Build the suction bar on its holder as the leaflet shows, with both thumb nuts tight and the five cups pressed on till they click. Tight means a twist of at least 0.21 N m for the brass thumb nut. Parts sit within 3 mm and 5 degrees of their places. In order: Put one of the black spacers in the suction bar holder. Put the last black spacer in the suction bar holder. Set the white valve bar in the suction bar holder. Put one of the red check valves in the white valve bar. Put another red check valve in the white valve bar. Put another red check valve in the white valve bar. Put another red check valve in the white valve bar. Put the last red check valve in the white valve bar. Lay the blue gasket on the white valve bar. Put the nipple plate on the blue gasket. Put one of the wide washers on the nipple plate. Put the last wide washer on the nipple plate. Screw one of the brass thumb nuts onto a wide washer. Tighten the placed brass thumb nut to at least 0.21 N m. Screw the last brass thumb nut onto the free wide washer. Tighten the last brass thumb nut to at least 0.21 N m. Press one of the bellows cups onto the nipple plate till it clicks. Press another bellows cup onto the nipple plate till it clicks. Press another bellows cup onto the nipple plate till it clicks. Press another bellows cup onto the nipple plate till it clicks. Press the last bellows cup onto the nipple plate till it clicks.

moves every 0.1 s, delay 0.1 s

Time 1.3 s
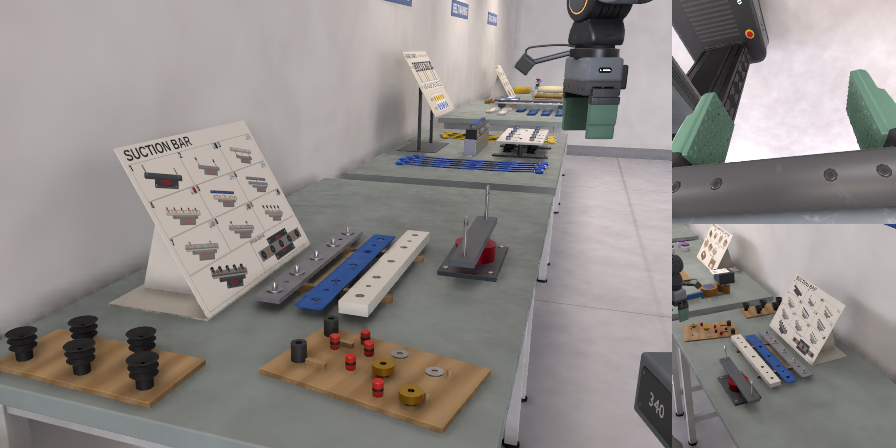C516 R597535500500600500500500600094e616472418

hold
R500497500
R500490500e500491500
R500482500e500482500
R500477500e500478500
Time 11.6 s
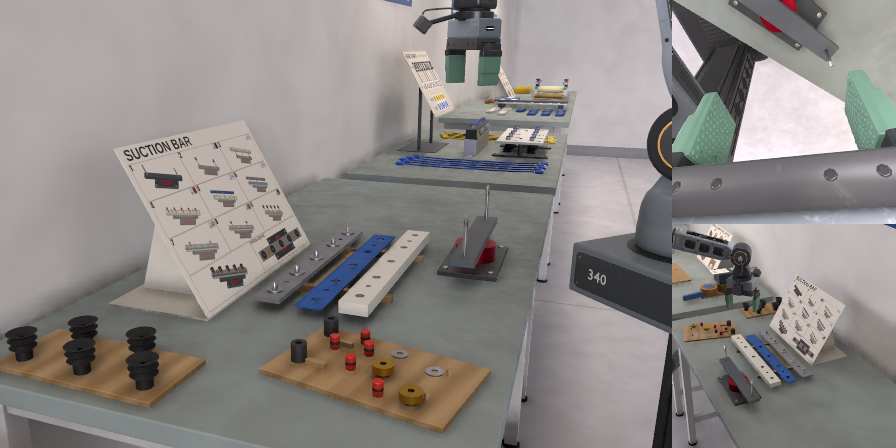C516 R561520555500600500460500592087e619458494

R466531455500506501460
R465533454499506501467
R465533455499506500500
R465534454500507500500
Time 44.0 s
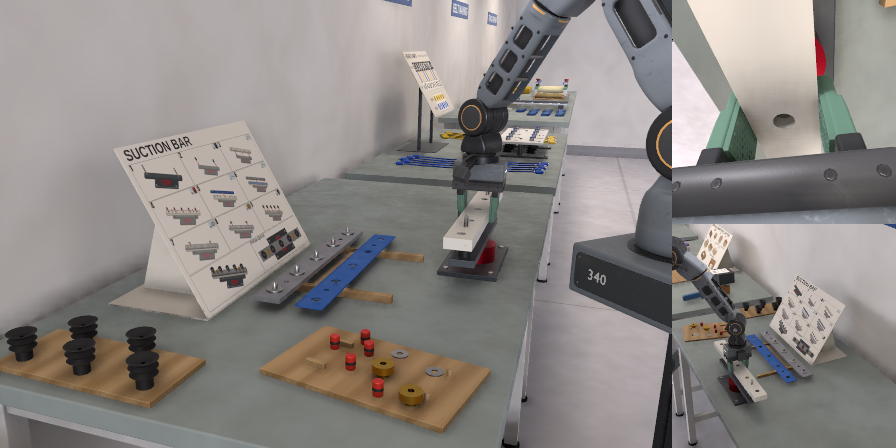C516 R569584555500600499406501535048e604468514

R500504500
R500504499
hold
R500498500
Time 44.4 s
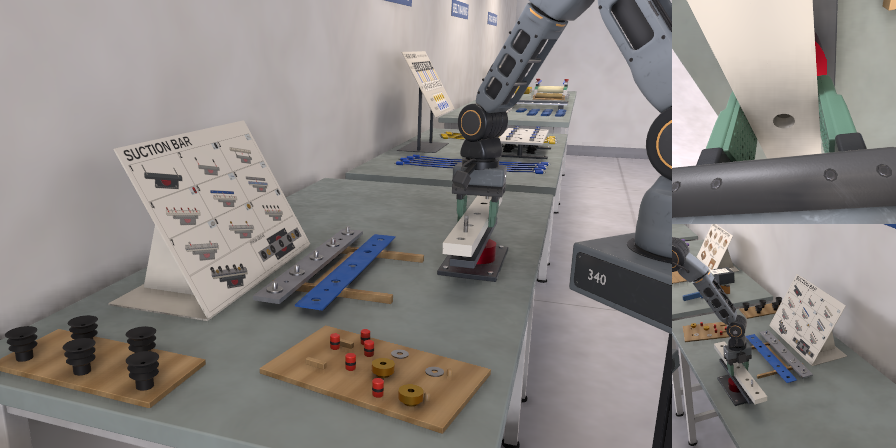C516 R569586555500600499406500535048e603469515

hold
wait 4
R500500500500500500514
R500500500500500500512
hold
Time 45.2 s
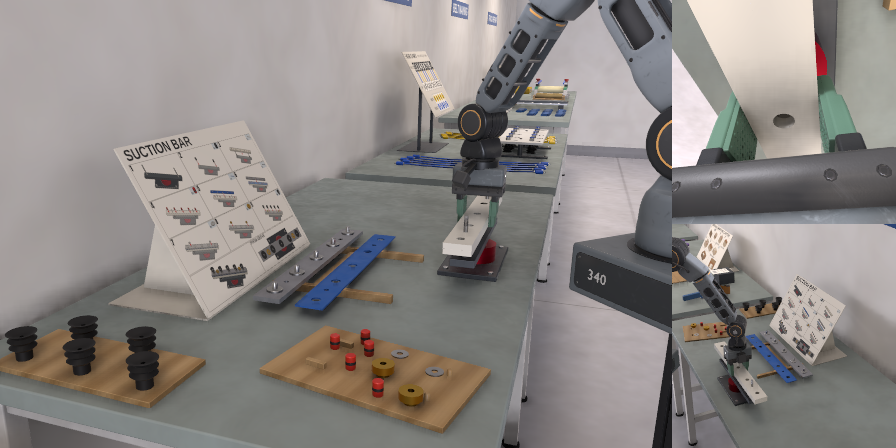C516 R569586555500600499406501535048e603469515

hold
hold
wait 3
R500501499
hold
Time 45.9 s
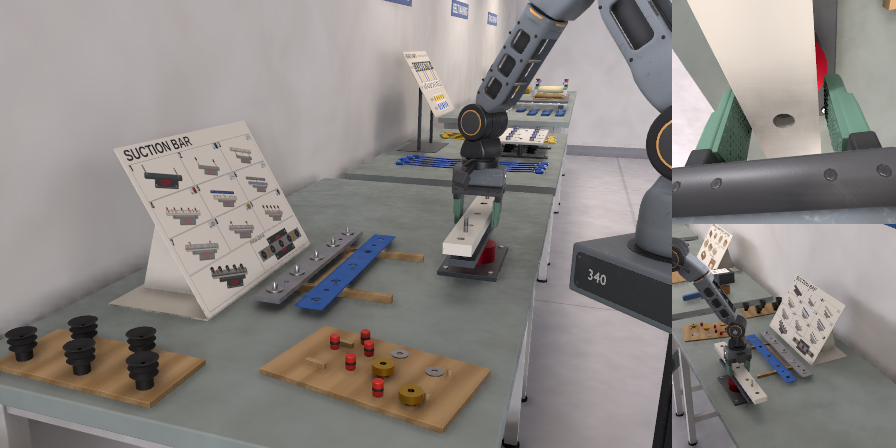C516 R569586555500600499406500535060e603469515

hold
hold
R501488500
R500475500
R499466499
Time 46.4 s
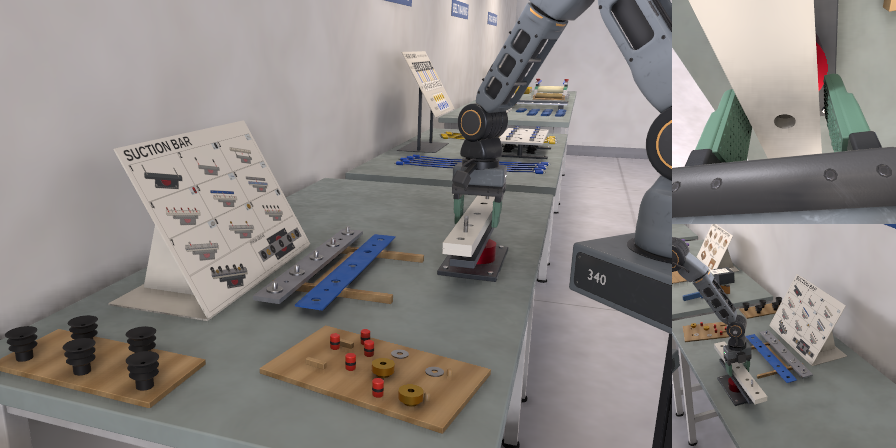C516 R569585555500600499406501535060e603469514

R496465496500501500470
R485473480500504500500
R473484462500507500500
R465494451500508499500
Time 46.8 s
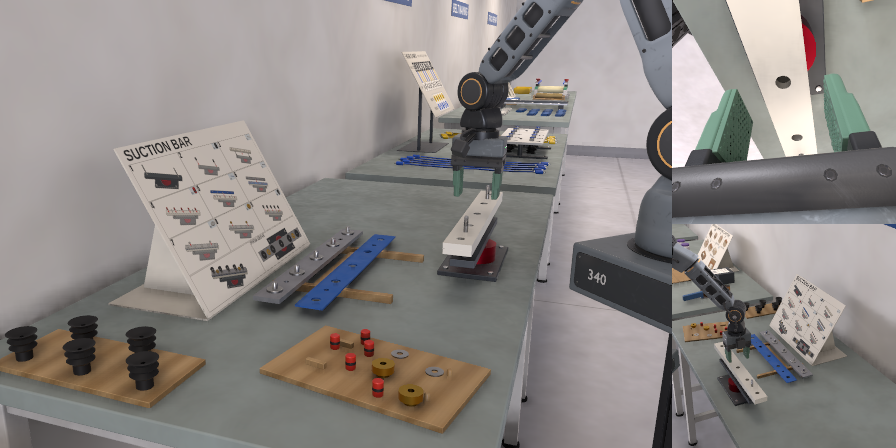C516 R566571551500600500407500537057e609463505

R462499447499509499500
R461501447499509500500
R461501446500509501500
R462501446500509501500
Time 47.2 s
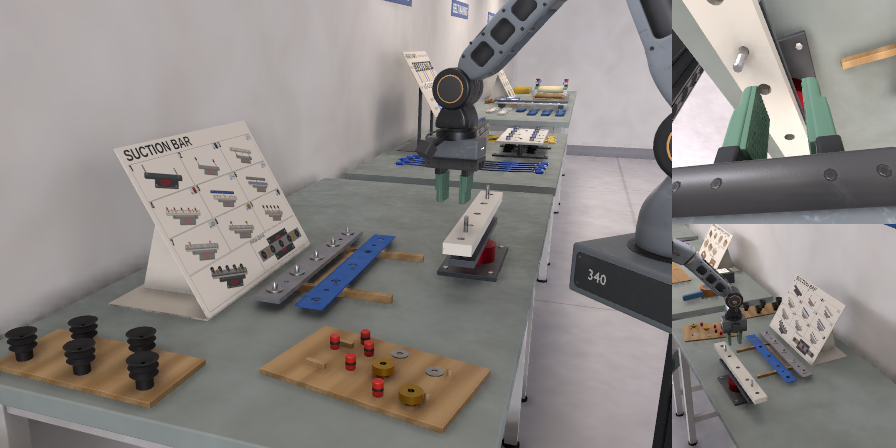C516 R551569529501600500413501549030e604462497

R461501445499510500500
R460502445499510500500
R460504445500510500500
R461507446500510501500
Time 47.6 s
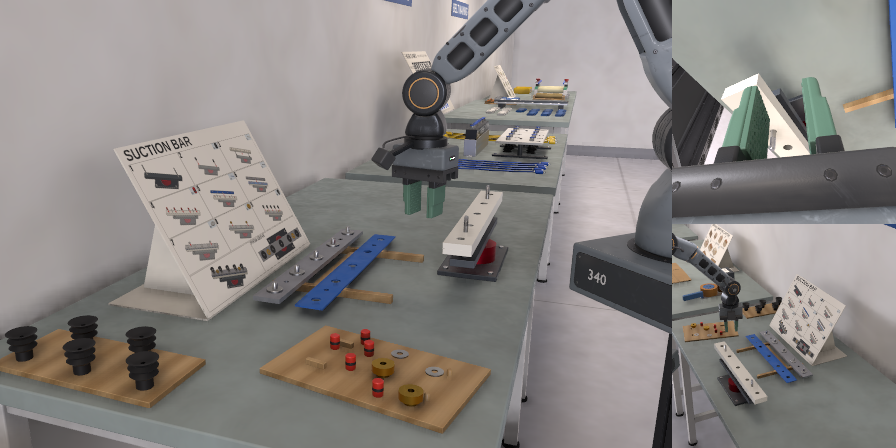C516 R534570506501600500421501561030e596464490

R462511447499510501500
R463517448499510501500
R463522448500510500500
R464528450500509500500
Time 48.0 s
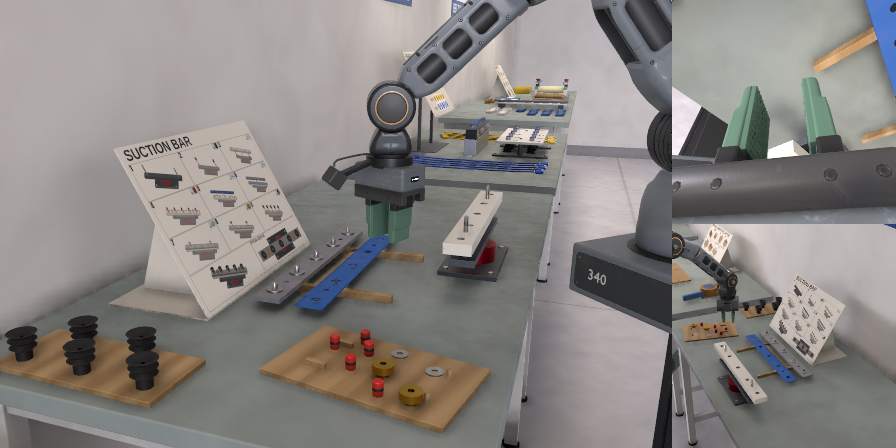C516 R518574484501600501431500572030e584471482

R466532453499509501500
R470535458499509501500
R474535464500508501500
R483530477
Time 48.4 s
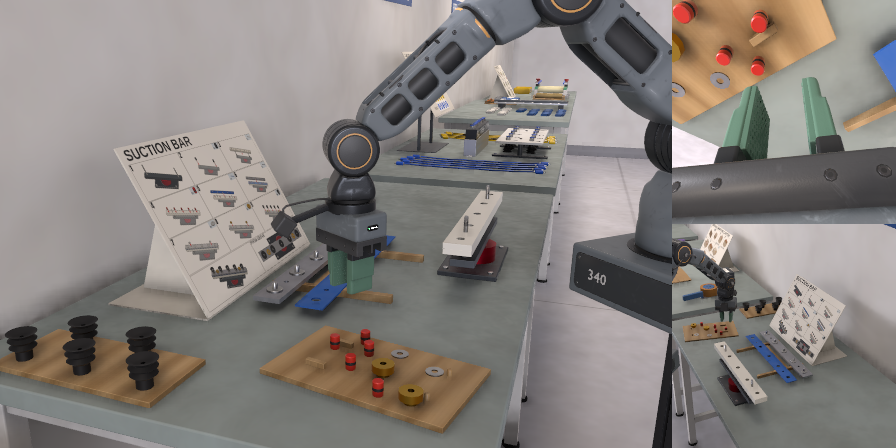C516 R504587463501600501441500581030e570485472

R493524490
R498514498
hold
R500501500
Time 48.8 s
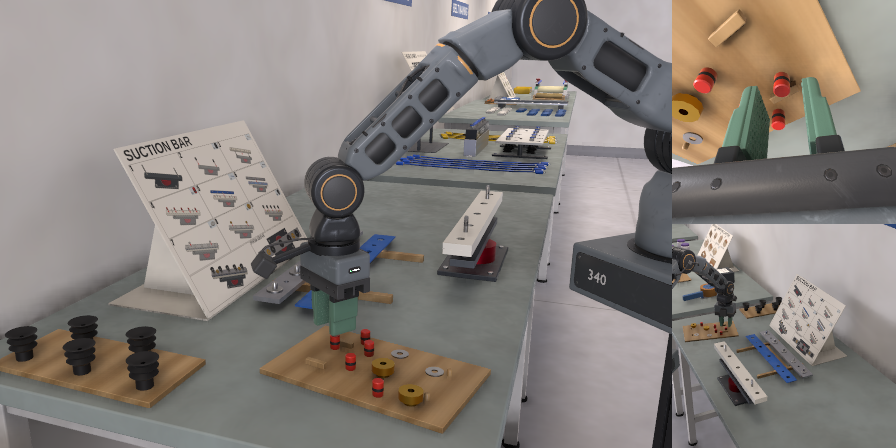C516 R499597457501600501444500583030e565494469

hold
hold
hold
R501505499
R501510499
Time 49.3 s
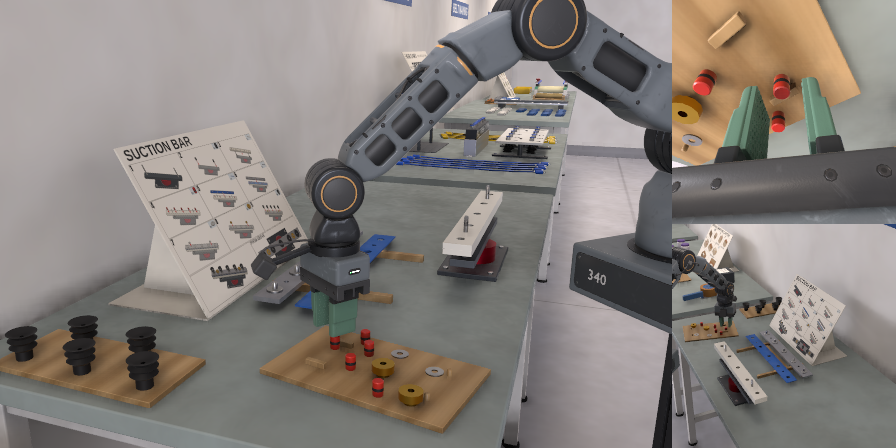C516 R499597457500600501444500583030e565494469

R500512499
R500509500
hold
R500501500
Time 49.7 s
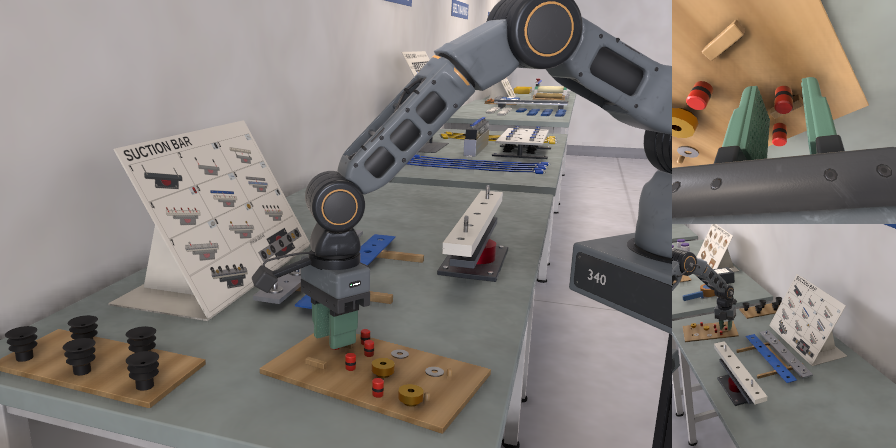C516 R500602457500600501444500583030e563497468

R500500500500501500470
R500501500
hold
hold
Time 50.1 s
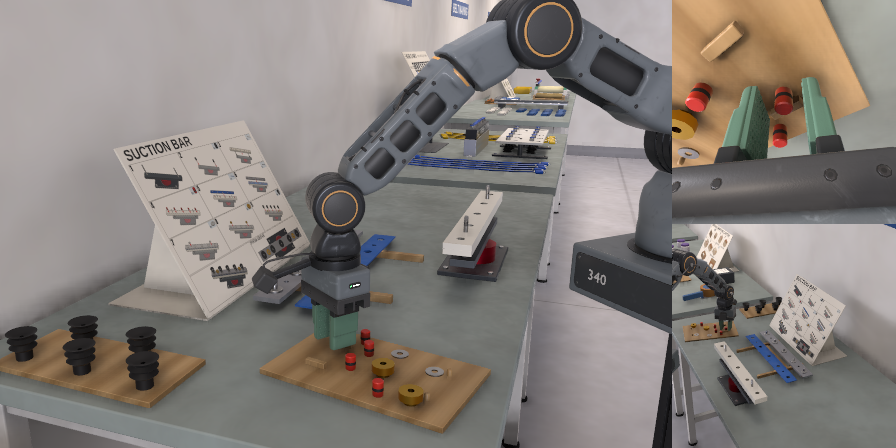C516 R500602457500600501445500583030e563497468

hold
hold
hold
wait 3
R501487501
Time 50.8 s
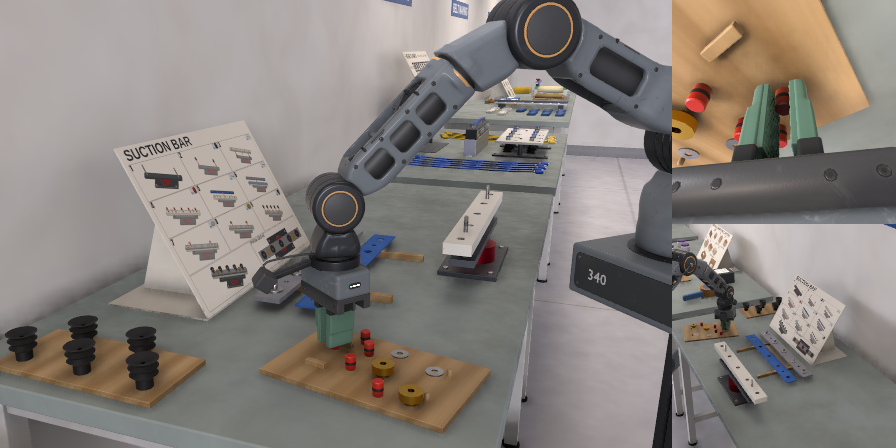C516 R500602457500600501445500583013e563497468

R503473504
R511464519
R520464535
R527466546
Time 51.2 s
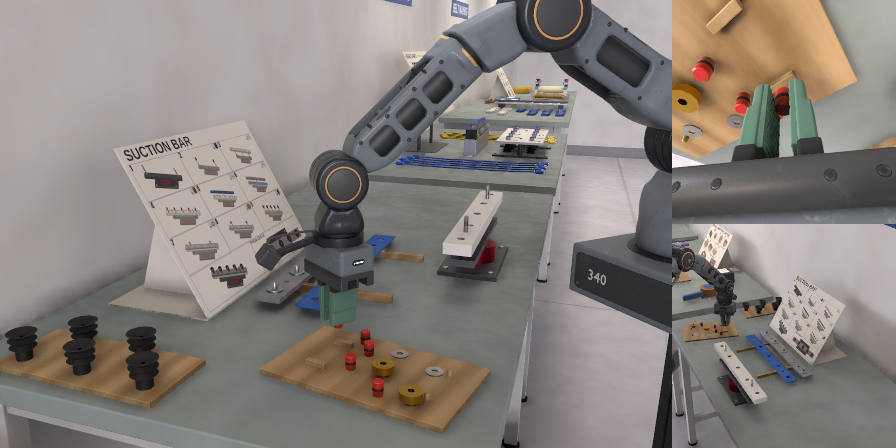C516 R502593460500600501445499583013e567490470

R530469549
R531471550500500499500
R532472553
R533476554
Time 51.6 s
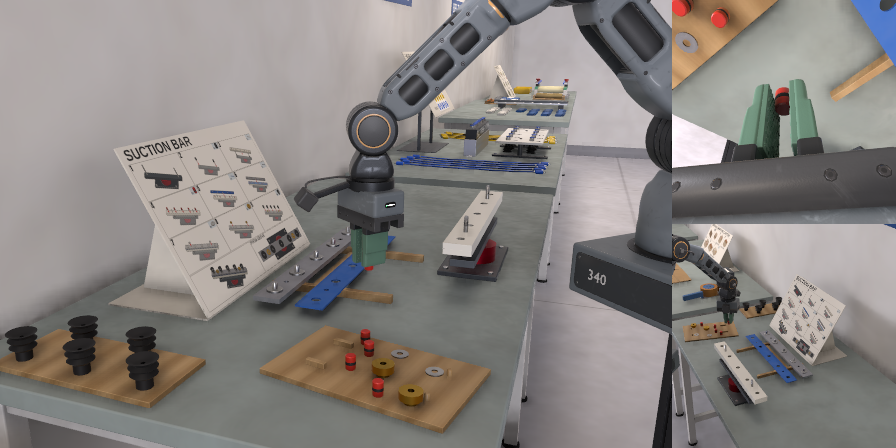C516 R514578481500600500445500583013e580475481

R533480554
R534484555
R534488556
R534492558
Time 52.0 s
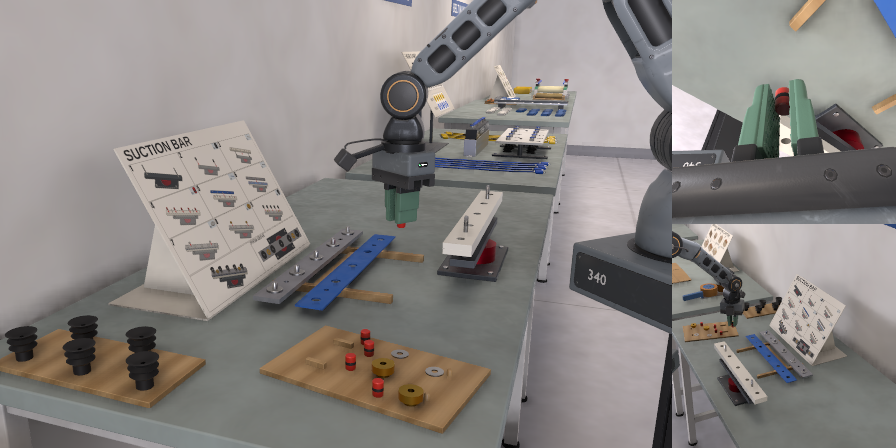C516 R528569504500600500445500583013e593466489

R534495558
R535498558
R535500558
R535501558500501499500
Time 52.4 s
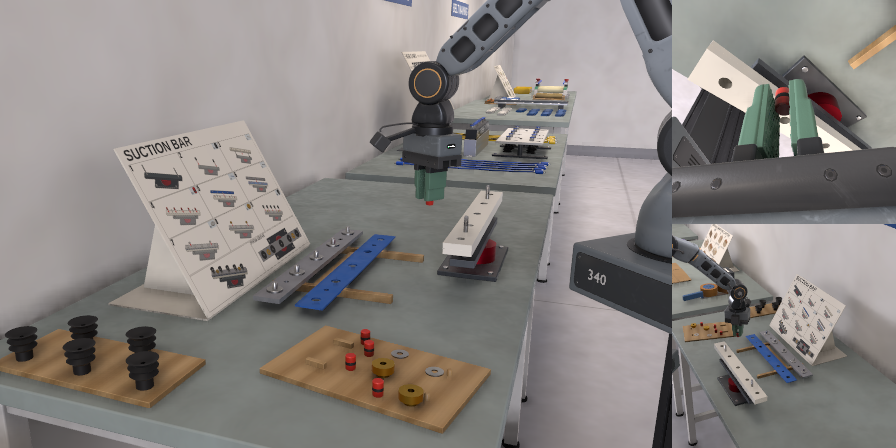C516 R543567528500600500445501583013e601463497

R535501558
R535501557
R535501557501500500500
R535502558
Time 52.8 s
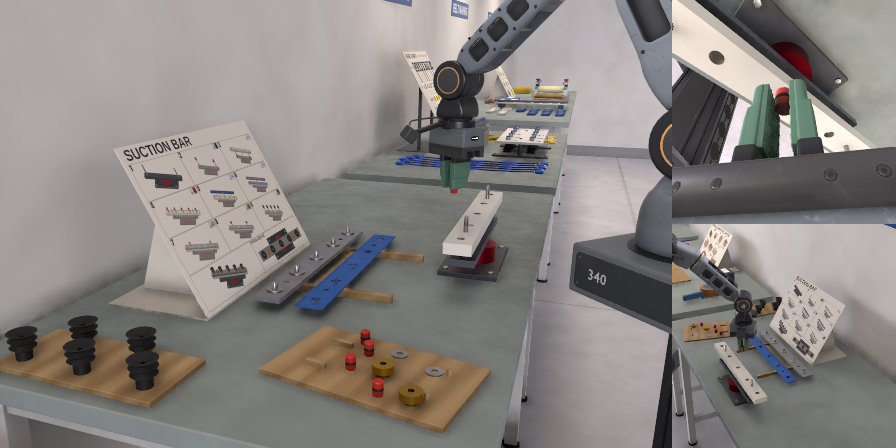C516 R558567553501600499446501584013e605464506

R535503559
R535503559
R535504558
R533507554
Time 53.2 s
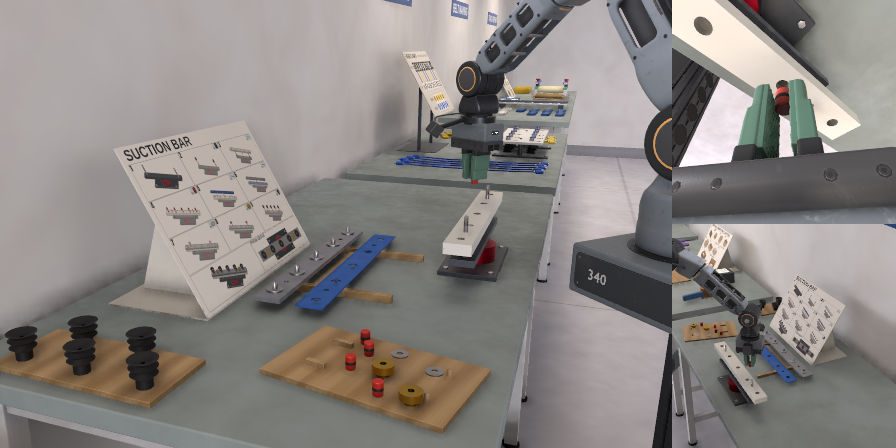C516 R573568577500600499446501584013e609469518

R529510547
R519515531
R508518514
R502513505
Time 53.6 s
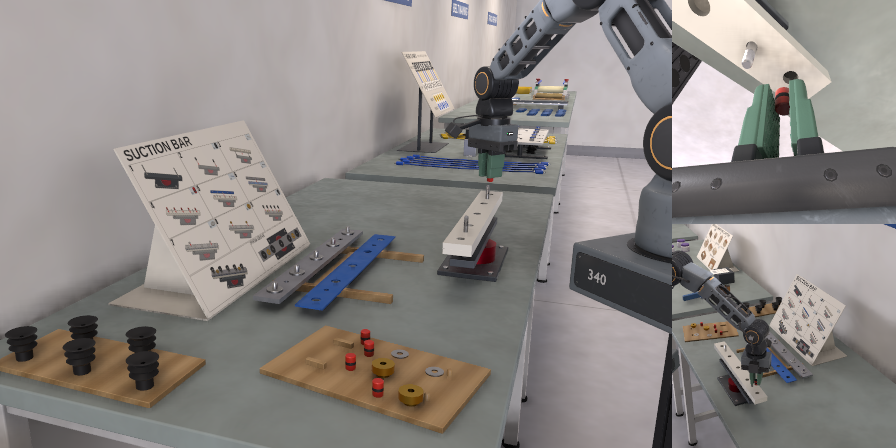C516 R585572596500600499446501584013e611476530

hold
hold
hold
hold
R500503500
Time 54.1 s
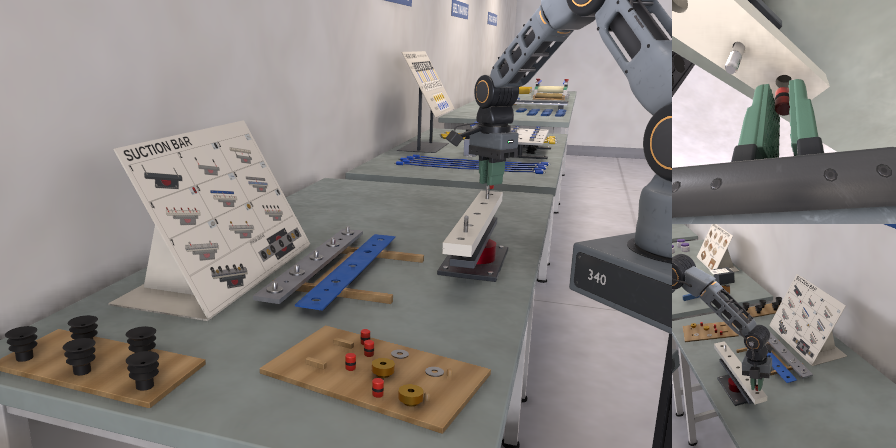C516 R585575598501600500446501584013e611478532

R499505500
R499506499
R500505499
R500505500
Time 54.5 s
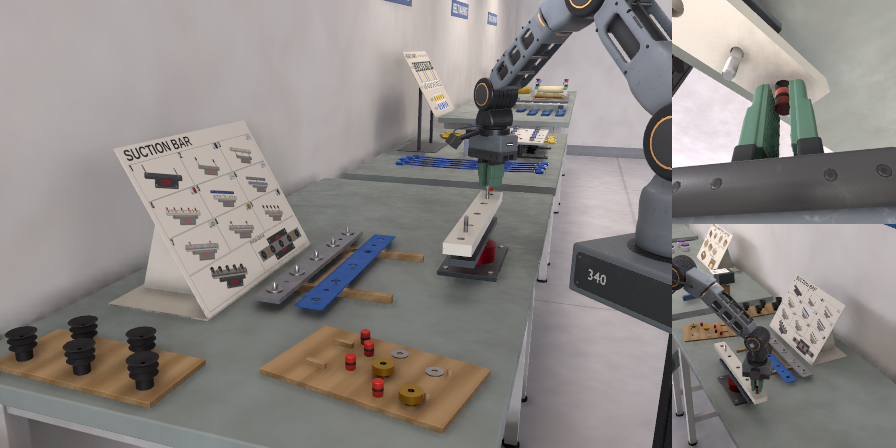C516 R585577597501600499446501584013e610479533

R500505501
R500506500
R500506499
R500505500
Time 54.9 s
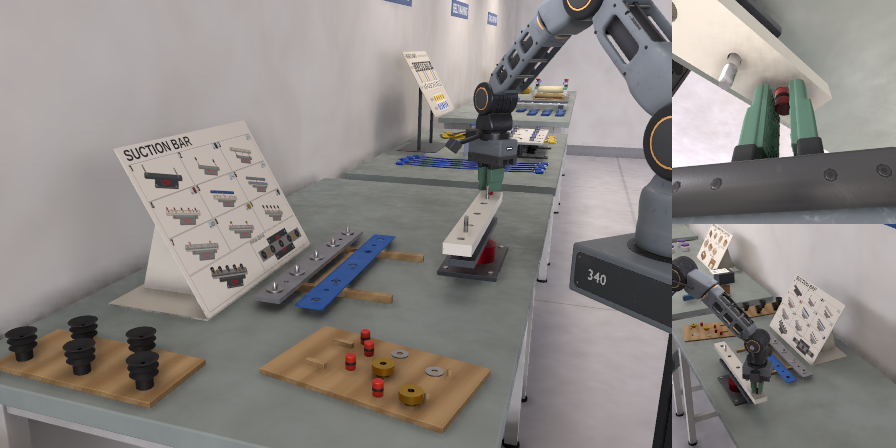C516 R585579597501600500446501584013e610479533

R500505500
hold
hold
R500501500500500500515
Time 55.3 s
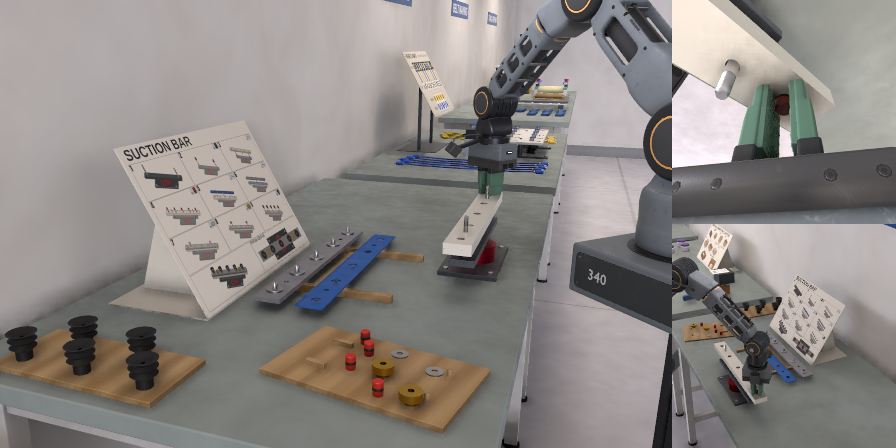C516 R585581597501600500446501584013e610480534

R500501500500500500511
hold
hold
hold
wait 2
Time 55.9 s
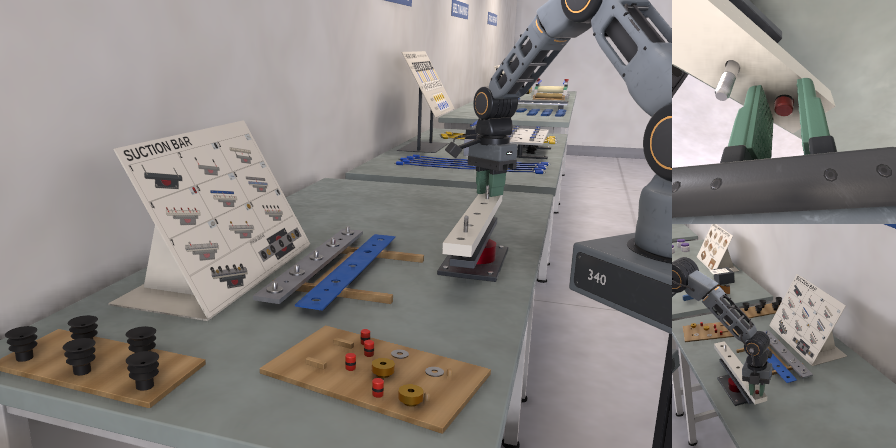C516 R585581597501600500446501584024e610480534

hold
R500488500
R499476498500501500506
R492471485500502500500
R484476470500504500500
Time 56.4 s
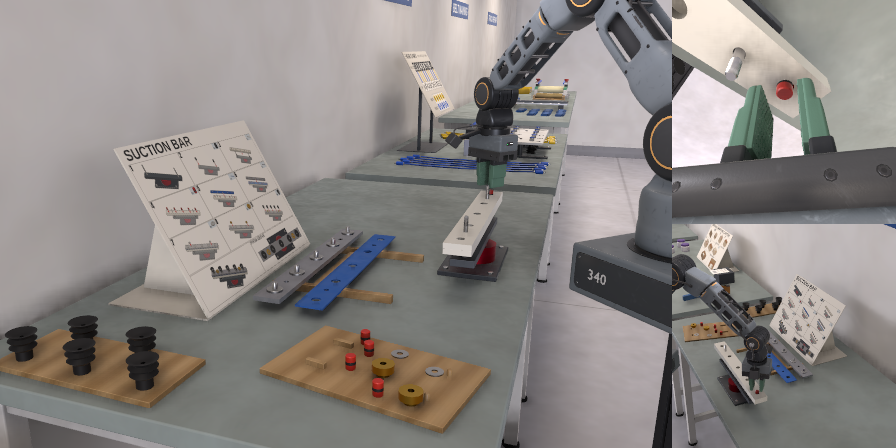C516 R585575597500600500446500584024e611478532

R476486455500506500500
R472495446499507500500
R470500442499507500500
R470501441500507500500
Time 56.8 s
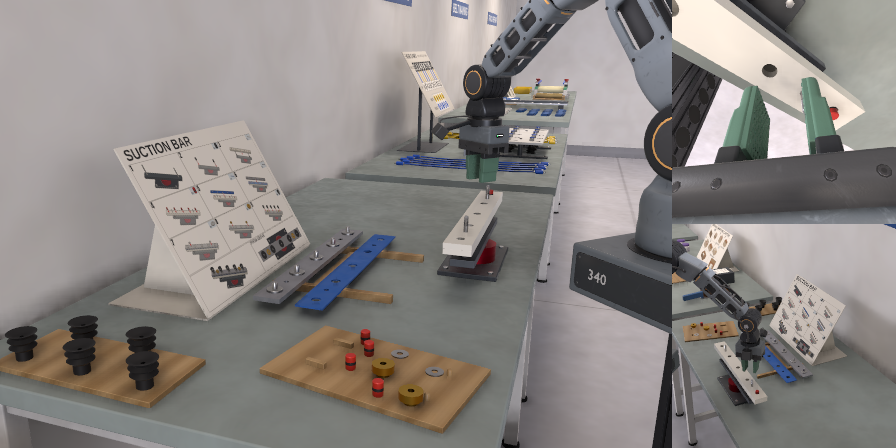C516 R574570577501600500454500589030e609469520

R469500440500507500500
R469500440499507500500
R470500441499507500500
R469501441499507500500
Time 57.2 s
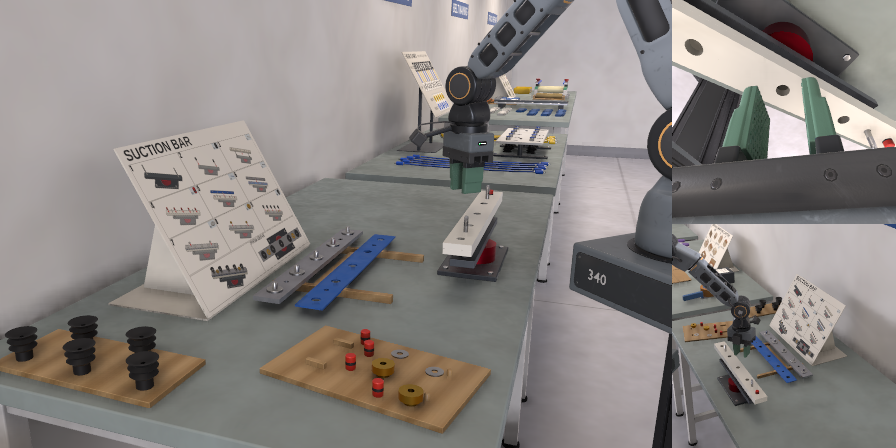C516 R561570551501600500464500593030e607464507

R469500441500508500500
R469500440500508500500
R469500441499508501500
R469501441499508501500
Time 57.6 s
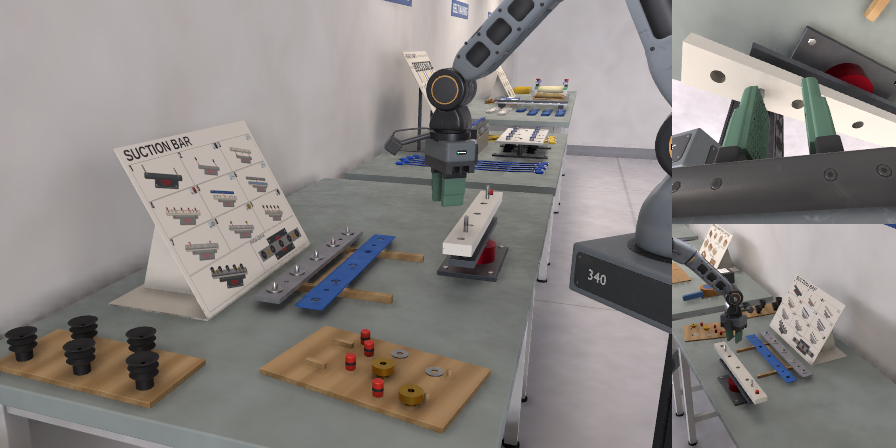C516 R548569525501600501475499597030e604462497

R469502441499507500500
R468504440499507500500
R468506441499508500500
R469509441499508500500
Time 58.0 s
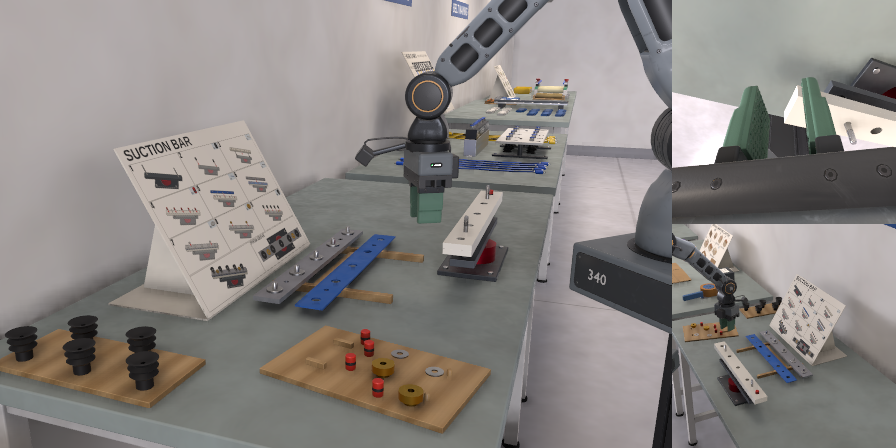C516 R535571500501600501486500599030e598464489

R470513442500507501500
R470516442500507501500
R470519443499507500500
R470521444499507500500
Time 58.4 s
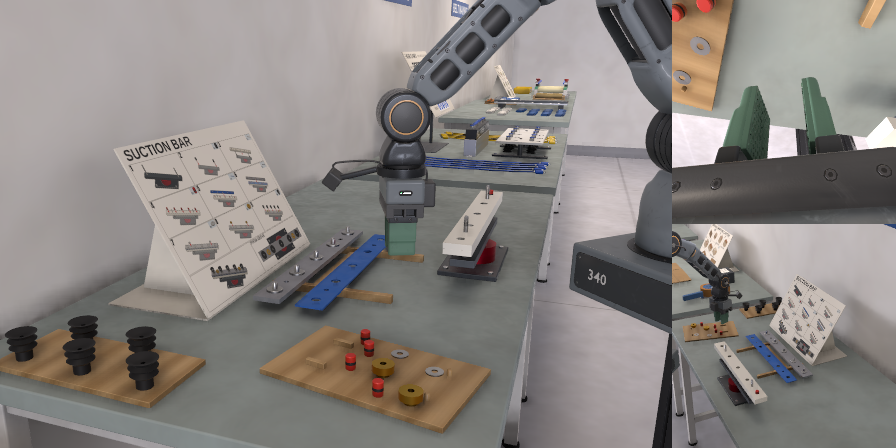C516 R522576475501600501497499600030e587469480

R470524444499508501500
R471525445500508501500
R473527450500507501500
R477528457499506501500
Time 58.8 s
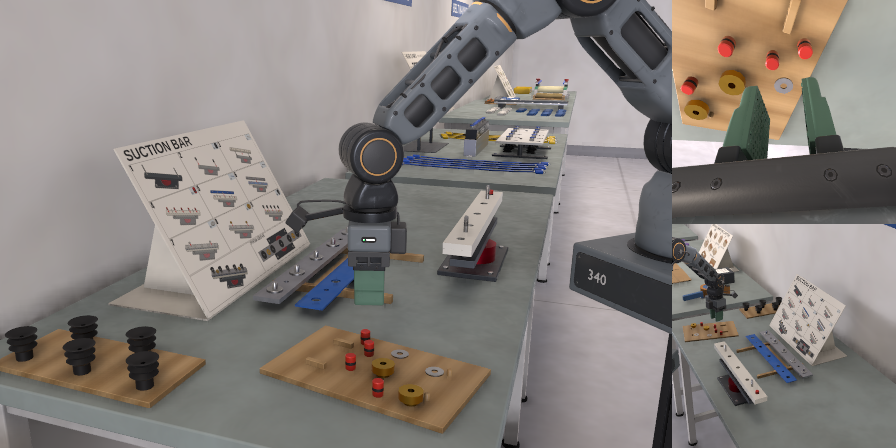C516 R510586452501600501508499600030e575481468

R485526473
R493522488
R498514497
R499505499
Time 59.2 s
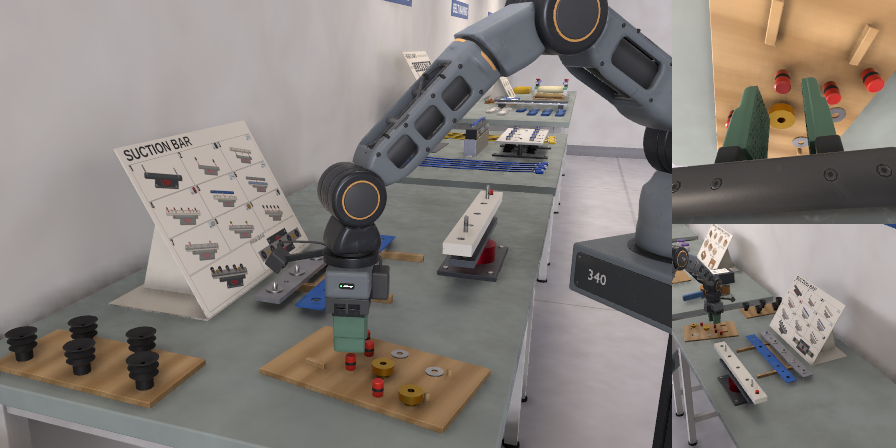C516 R505596442501600501512499599030e568492461

R499501500500500500500
R500500500
hold
hold
R500505500
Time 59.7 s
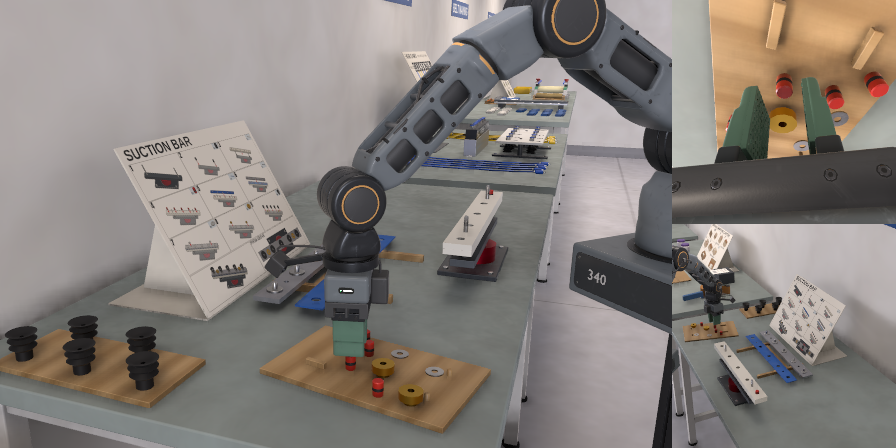C516 R505597442501600501512499599030e567493461

R499511500
R500512500
R500509500
hold
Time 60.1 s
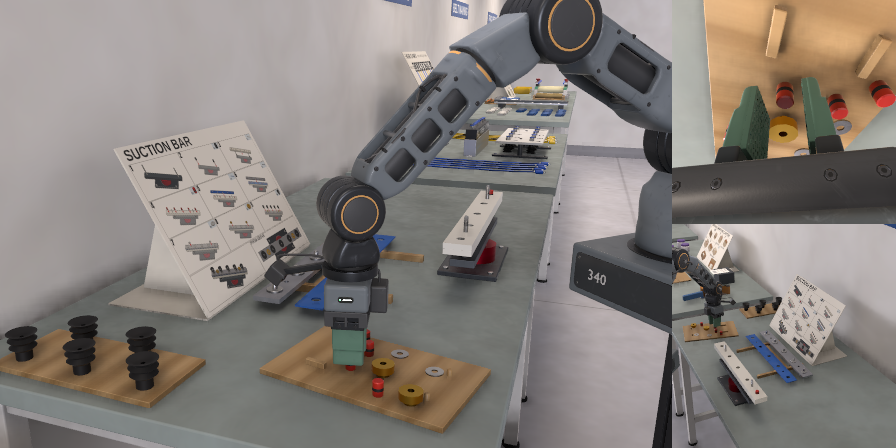C516 R505601442501600501512499599030e566495461

R500501500
R500500500500500500470
hold
hold
hold
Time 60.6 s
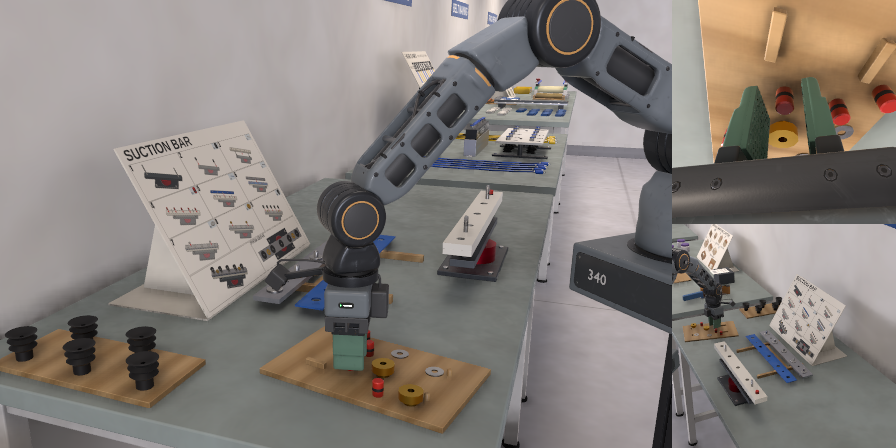C516 R505602442501600501512499599030e566496460

hold
hold
hold
hold
R500488501
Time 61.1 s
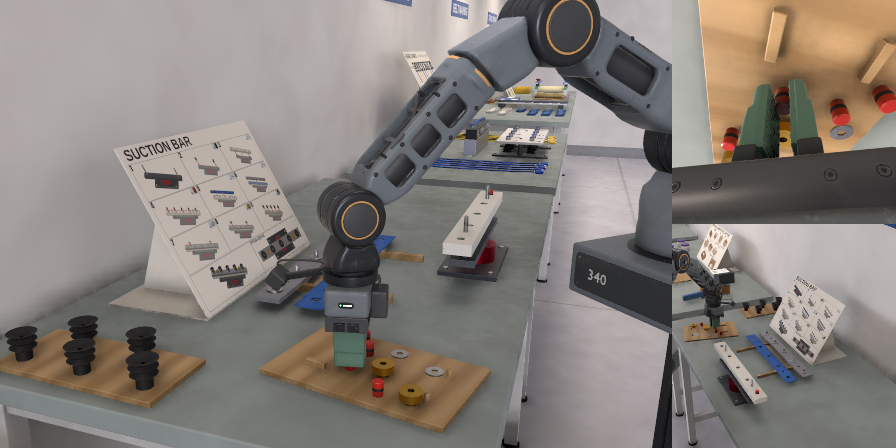C516 R505602442501600501512499599013e566496460

R502475504
R509467517
R516465531
R522465542
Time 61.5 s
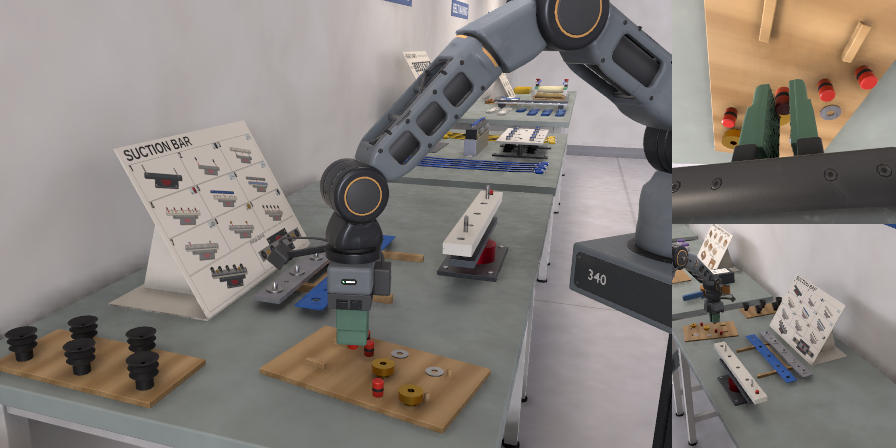C516 R506593444500600501512499599013e570489463

R525468547
R526471549
R527473551
R529476551
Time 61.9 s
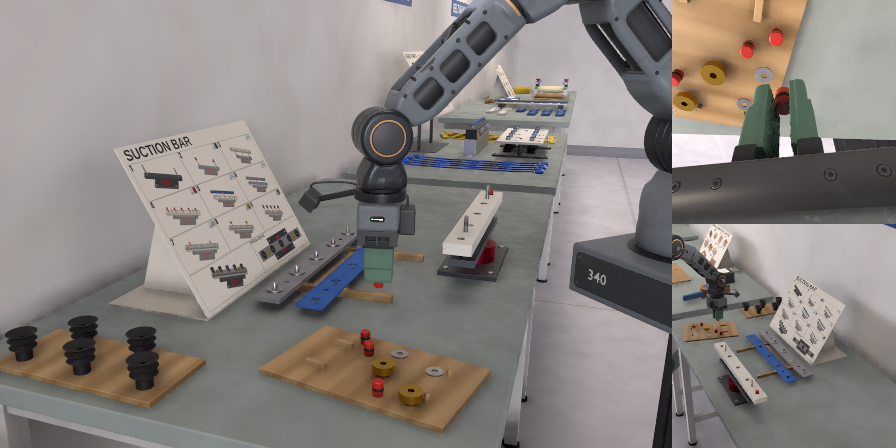C516 R516579464500600500512500599013e581474473

R529480553
R529484554
R529487555
R530490555
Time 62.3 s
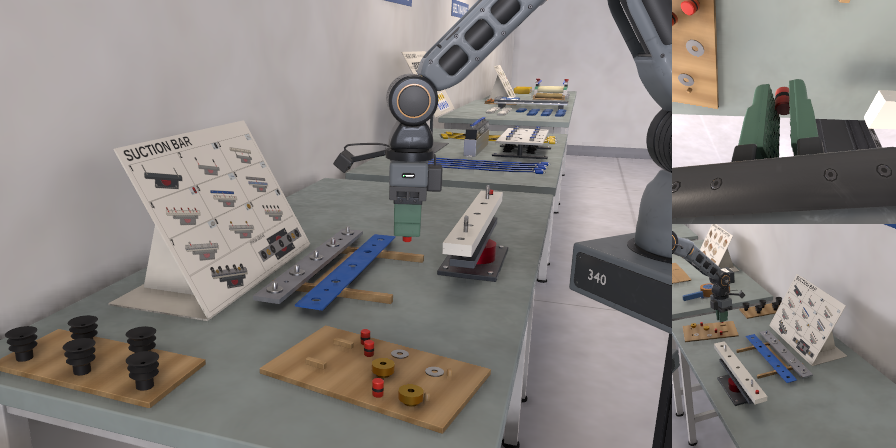C516 R528570486500600500512500599013e594465483

R530494555
R530498556
R530500557
R530500556
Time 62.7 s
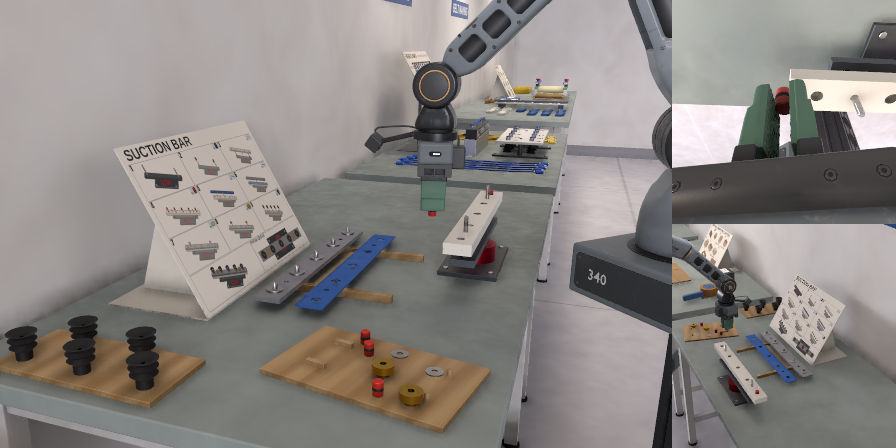C516 R541567510500600500512500599013e603462490

R531501556
R531501557
R530502557
R530502556
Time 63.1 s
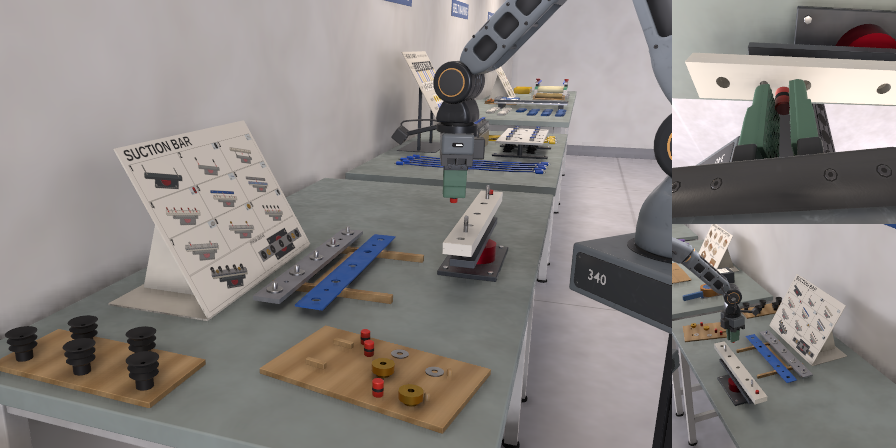C516 R556567537500600499512501599013e608462499

R530503556
R530503557
R530504557
R528507552
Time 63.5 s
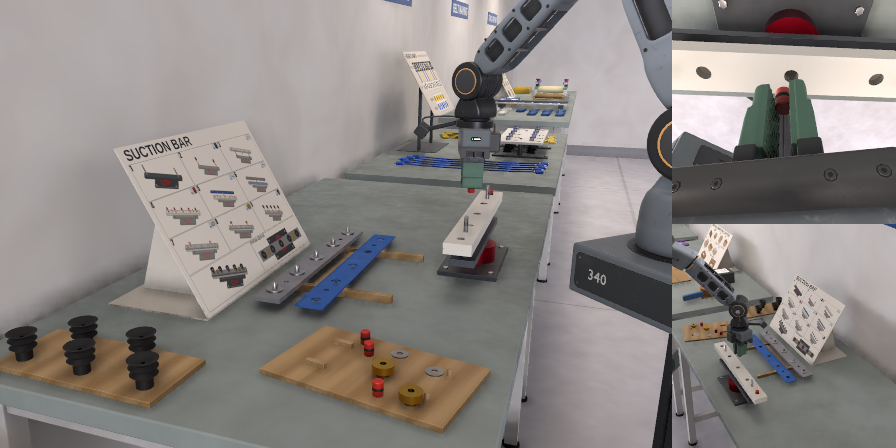C516 R567568557500600500512500599013e609464507

R524511544
R515515528
R507517513500500500500
R502512503
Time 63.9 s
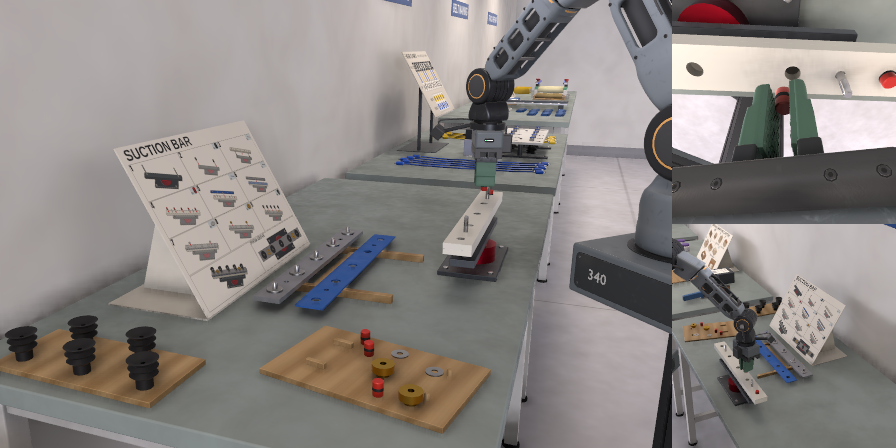C516 R577572575501600499512501599013e609468518

hold
R500501500
hold
hold
hold
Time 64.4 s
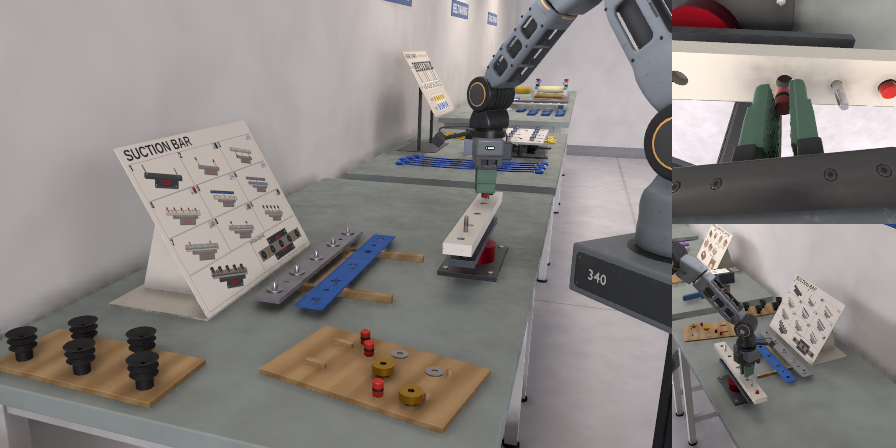C516 R577575576500600499512501599013e609470520

hold
R500502500
R500505500
R500506500
R500505500
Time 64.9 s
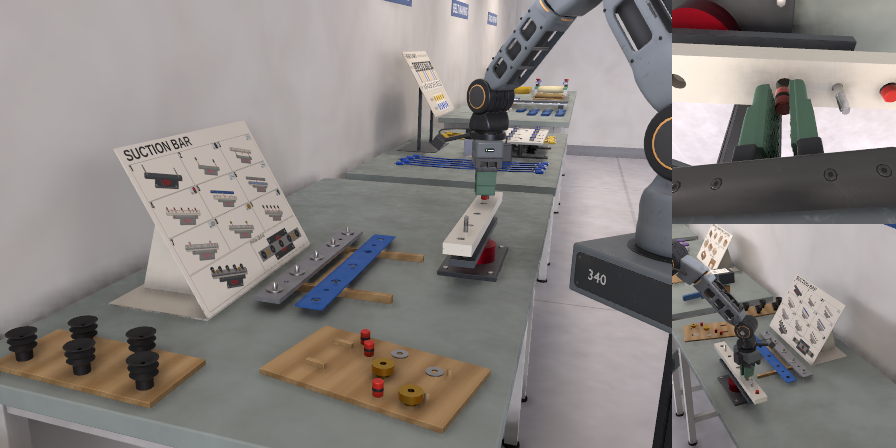C516 R577577576500600499512501599013e608470521

R500505500
R500506500
R500506500
R500505500
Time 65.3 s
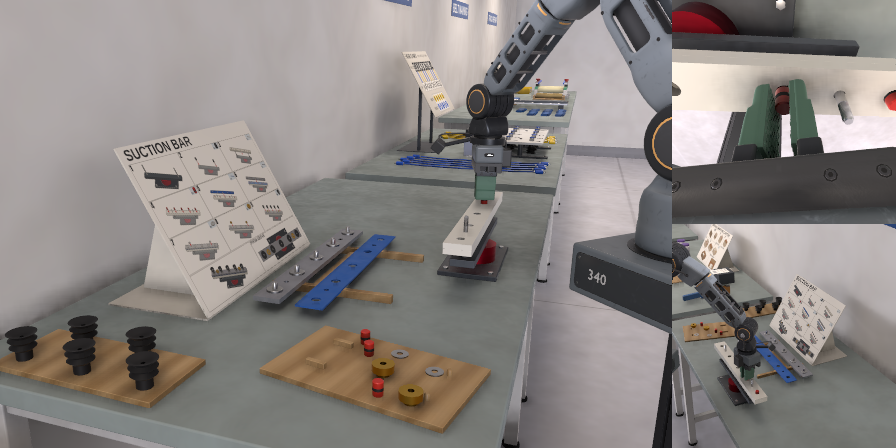C516 R577579576500600499512501599013e608471522

R500505500
R500504500
hold
hold
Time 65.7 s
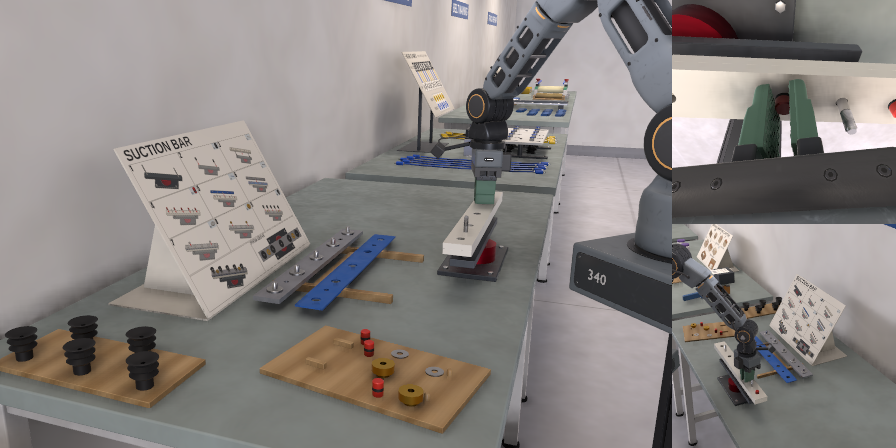C516 R577581576500600499512501599013e607472523

R500500500
hold
R500500500500500500514
R500500500500500500511
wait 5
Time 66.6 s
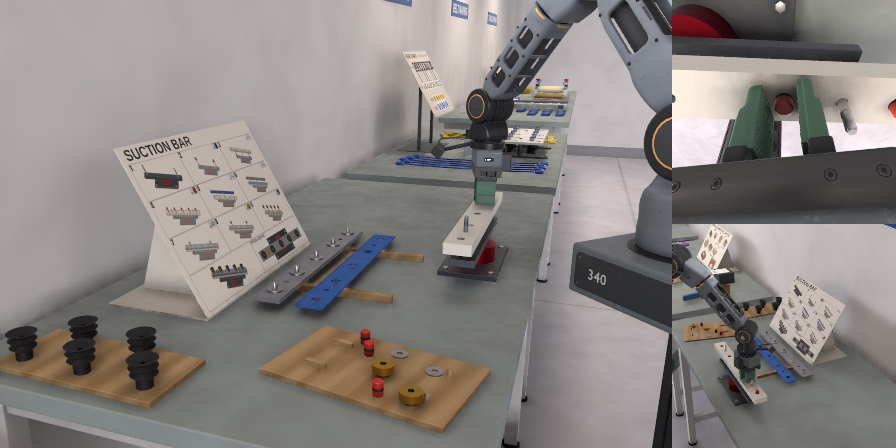C516 R577581576500600499512501599024e607472523

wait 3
R500489500
R499477498500501500506
R494473488500504500500
R486476476500507500500
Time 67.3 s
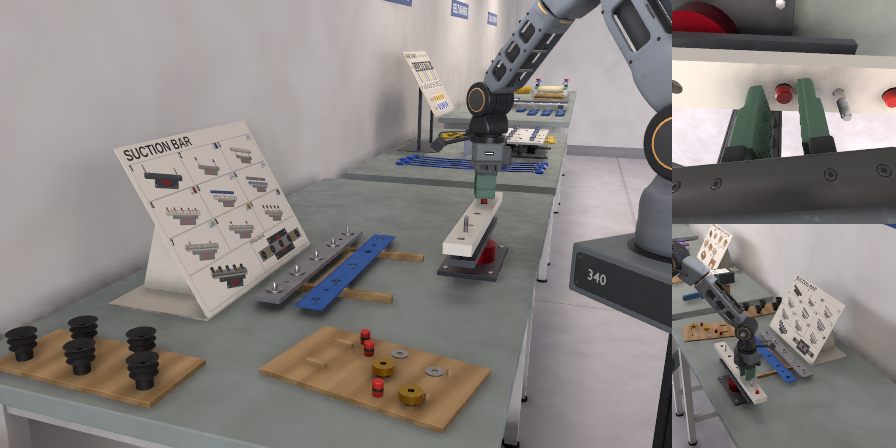C516 R577576576500600500513500599024e608470520

R477486463500510500500
R472495452500513500500
R469500446500515500500
R469500446500515500500
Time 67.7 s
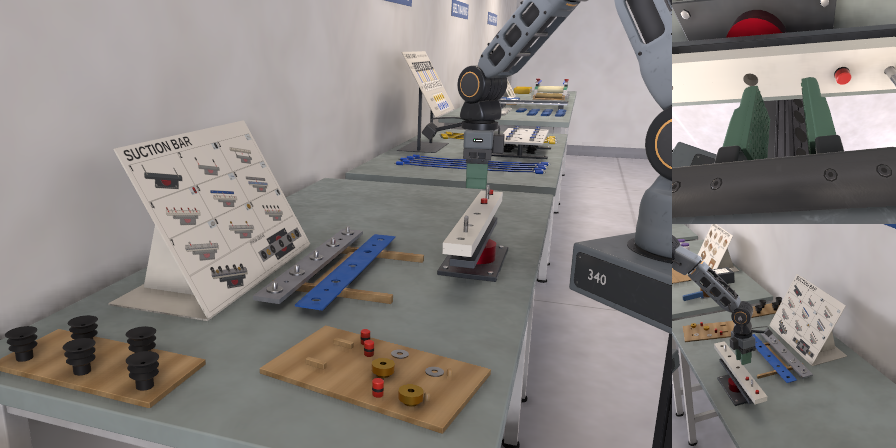C516 R568569561501600500527500596030e608465510

R469500446499515500500
R468501446499515500500
R469501446500516500500
R468501445500517500500
